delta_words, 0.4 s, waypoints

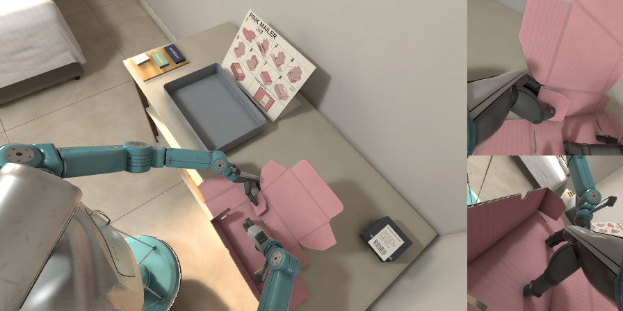R 165 952 146, 12 99 10, -55 -2 83, 96, tips 16 -11 122, 21 106 124, 4 106 125. L 181 934 280, 37 39 -84, -78 -36 -51, 11, tips 16 -32 123, 21 -57 124, 4 -59 124. Base. Camera 1767, 8 89 45, 100 -9 0

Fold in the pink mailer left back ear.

R left 1 down 13 near 4 tipnear 1 close 8t503504501i500500501m501492502 L right 1 up 1 away 2 tipaway 1 tipright 1 open 6t500504500i500497500m500497500 B500500500
